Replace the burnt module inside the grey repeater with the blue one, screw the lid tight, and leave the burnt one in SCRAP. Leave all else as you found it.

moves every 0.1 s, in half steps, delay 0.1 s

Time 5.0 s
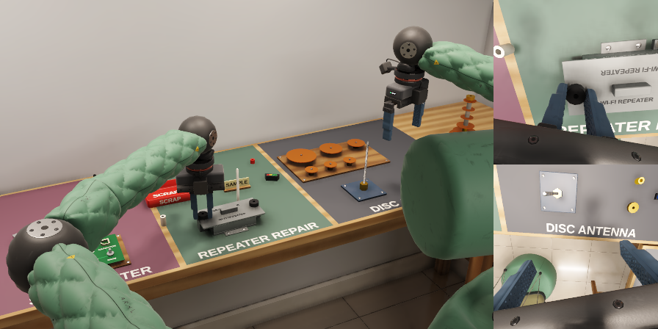C528 R594645566500600500576500565110e696625499 L470686534500600500598500520023e425625415

L500496497500388500500
L499496499500388500500
L499496499500388500500e514494512
L499496499500388500500
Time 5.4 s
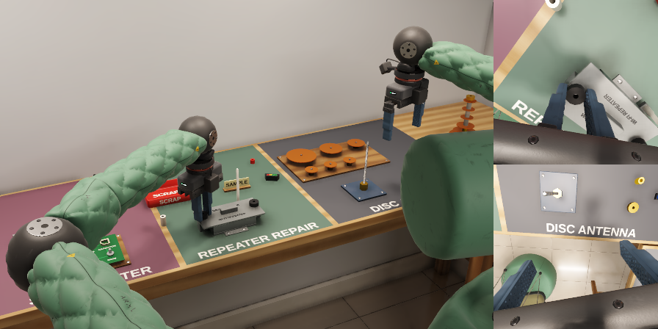C528 R594645566500600500576500565110e696625499 L470686534500600500551500586023e424624415

L500496497500388500500
L500496497500390500500
L500496497500388500500
L500496497499390499500
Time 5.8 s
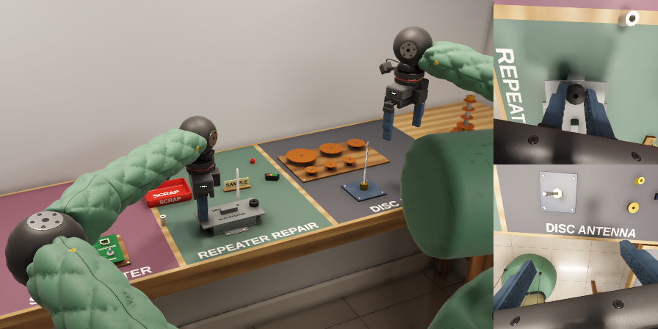C528 R594645566500600500576500565110e696625499 L470685534500600500469500595023e425622415

L500496497499390499500
L500496497500390500500
L500496497499390499500
L500496497499388499500
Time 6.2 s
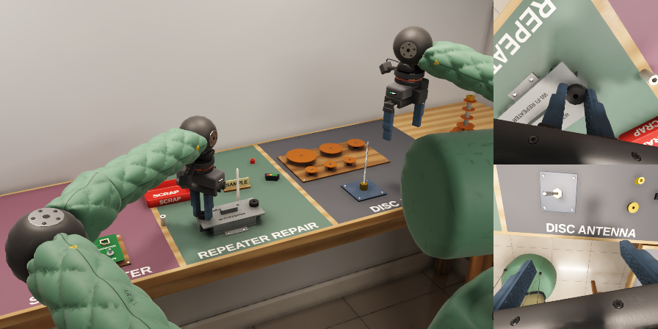C528 R594645566500600500576500565110e696625499 L470685534500600500409500541023e425620415

L500496497500390500500
L500496497500388500500e515496513
L500496497500388500500
L500496497500386500500
